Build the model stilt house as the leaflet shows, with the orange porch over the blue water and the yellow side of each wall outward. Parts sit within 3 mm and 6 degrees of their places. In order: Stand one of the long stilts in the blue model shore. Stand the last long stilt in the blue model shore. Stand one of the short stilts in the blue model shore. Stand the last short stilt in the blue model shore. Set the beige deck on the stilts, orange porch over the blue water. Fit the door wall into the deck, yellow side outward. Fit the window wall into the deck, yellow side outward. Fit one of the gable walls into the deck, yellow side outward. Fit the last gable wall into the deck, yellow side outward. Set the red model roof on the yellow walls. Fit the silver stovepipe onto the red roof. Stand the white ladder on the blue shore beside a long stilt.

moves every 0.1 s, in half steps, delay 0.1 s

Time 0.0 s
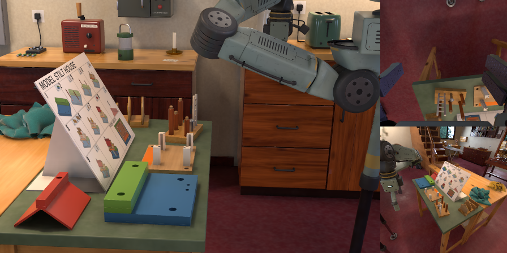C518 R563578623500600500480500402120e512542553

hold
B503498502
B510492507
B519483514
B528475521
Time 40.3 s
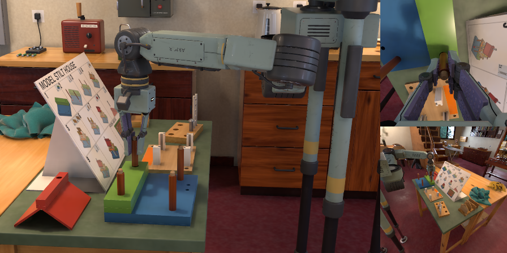C518 R466607533498600501404498526013e548547492

R500512500
R500510500
R500508500
R500510500
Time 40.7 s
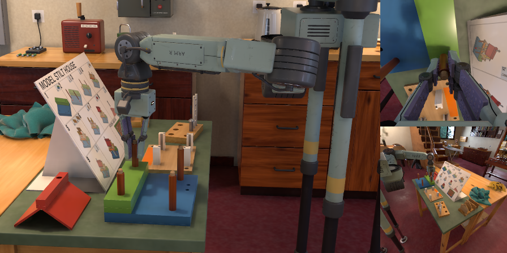C518 R466609533498600501404498526013e548548492

R500510500
R500508500
R500506500
hold
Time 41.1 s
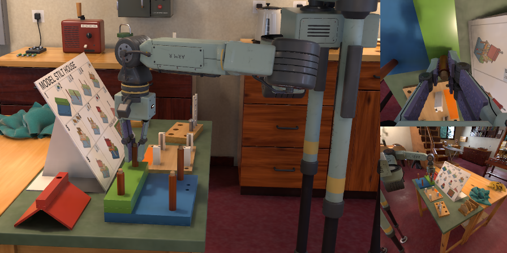C518 R466611533498600501404498526013e548549492

hold
R500502500500500500516
hold
hold
hold
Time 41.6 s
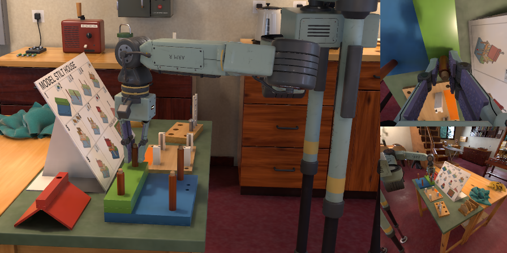C518 R466612533498600500404498526019e547549491

hold
hold
R500486500
R500464500
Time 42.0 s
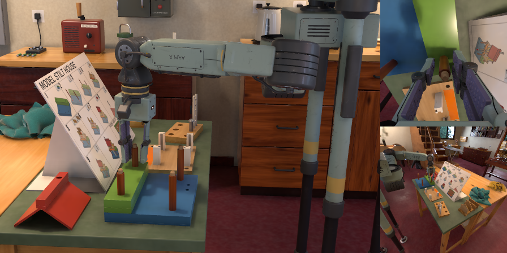C518 R466612533498600501404498526029e548549491

R503444506500500500522
R512430515500498500500
R526446535500492498540
R544482559500488498539
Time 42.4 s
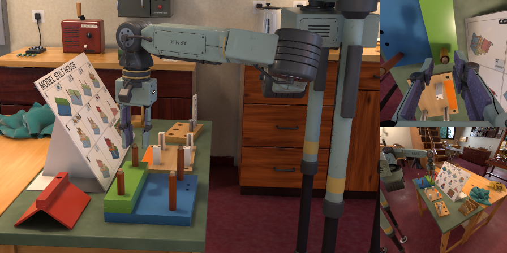C518 R467601534498600500403498526036e549544493

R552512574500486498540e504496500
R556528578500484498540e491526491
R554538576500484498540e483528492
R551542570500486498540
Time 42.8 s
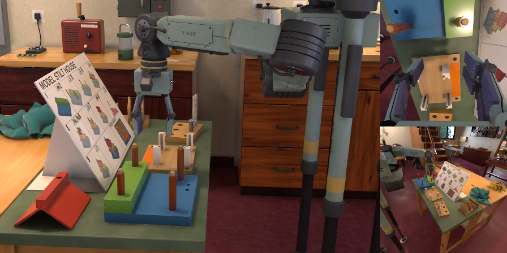C518 R477601549499600500401499516070e549543493

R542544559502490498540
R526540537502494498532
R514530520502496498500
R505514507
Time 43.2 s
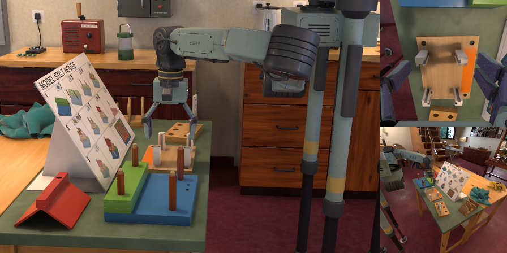C518 R486610561499600500400499508105e546544493

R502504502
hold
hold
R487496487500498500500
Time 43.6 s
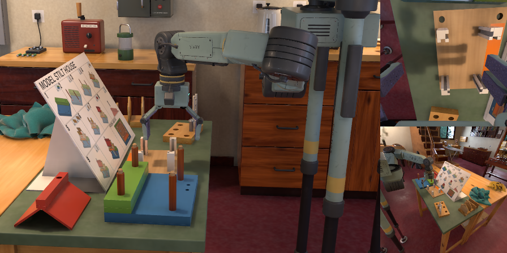C518 R487612562500600500400500507120e546544493

R474492475500496500500
R464492464500496498500
R460494460500494498500
R465502466
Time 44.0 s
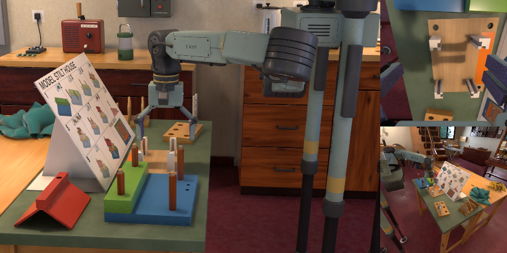C518 R482610557500600500400500505120e546545493

R476510477498496502500
R489508489498498502500
hold
R500500500
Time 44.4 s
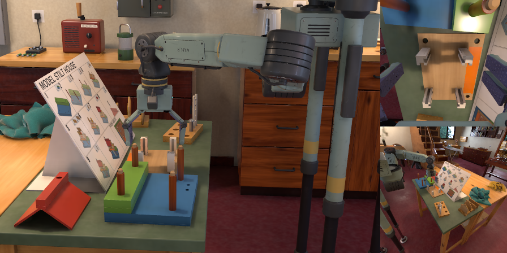C518 R476611552501600500400501502120e545546493

hold
hold
R498522500
R498542500
R500550500e493528493
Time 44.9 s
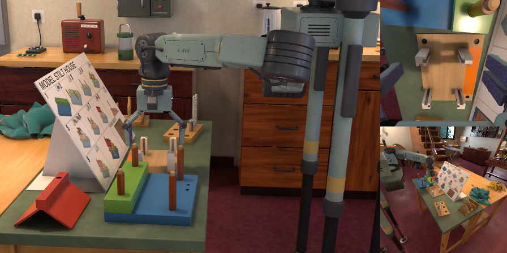C518 R476613552500600500400500502120e545546493

R500548500500500500487
R500536500
R500524500
R500512500
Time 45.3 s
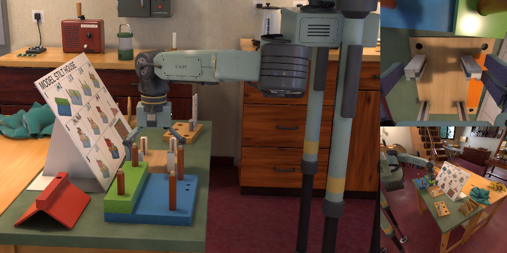C518 R476623552501600500400501502115e543551492

hold
hold
R500500500500500500480
hold
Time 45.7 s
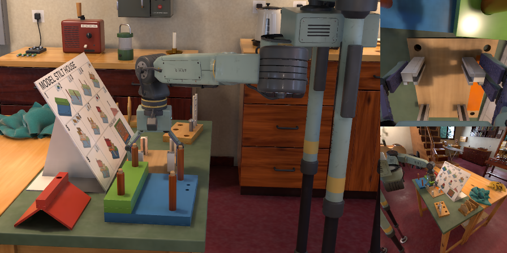C518 R476625552500600500400500502107e543552492

hold
hold
hold
hold
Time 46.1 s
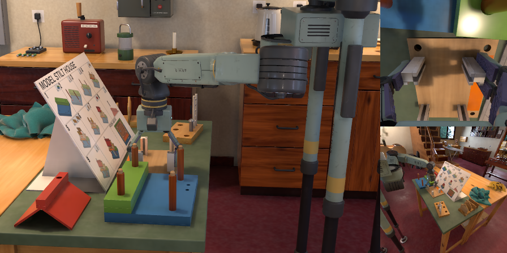C518 R476625552500600500400500502098e543552492

hold
hold
hold
hold
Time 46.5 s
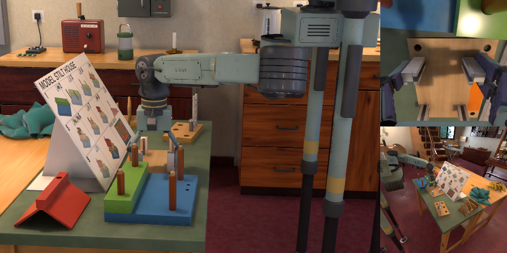C518 R476625552500600500400500502098e543552492

R500476500
R500448500500504500500
R500420496500518500500
R501406490502534500500
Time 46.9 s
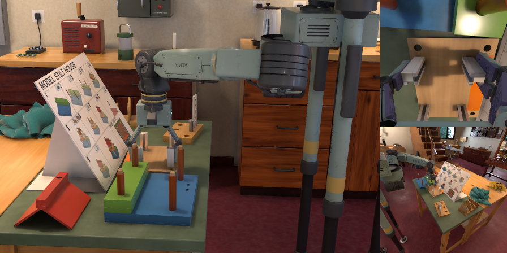C518 R476619551500600500400500503097e543549492

R500412484502552500500e516492500
R498426482500564500500e506506497
R498444482500570500500
R498458480500572500500
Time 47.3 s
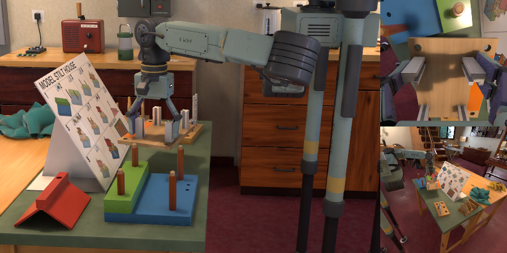C518 R476601548500600500408500539097e547547492

R498468480500570500500
R500472480500572500500e506502499
R500478480498572500500e508490503
R500482480498570500500e506496501
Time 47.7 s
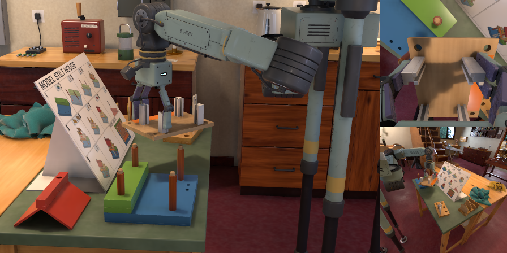C518 R476593544500600500442500581097e547549491

R498484480500570500500e512490501
R498486480500570500500e512490501
R500490480500572500500e516484504
R498492482500572498500e510496499
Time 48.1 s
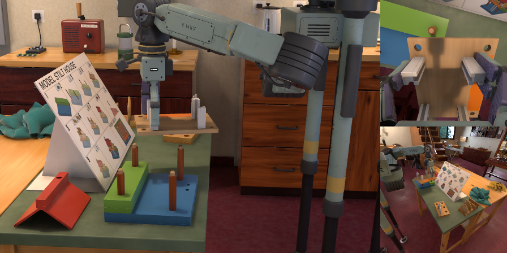C518 R476590540500600499491501600097e550547492

R498494482500570498500e508498499
R498496480500570500500e512498499
R500498480500570500500e510504497
R500498480500570500500e510496501
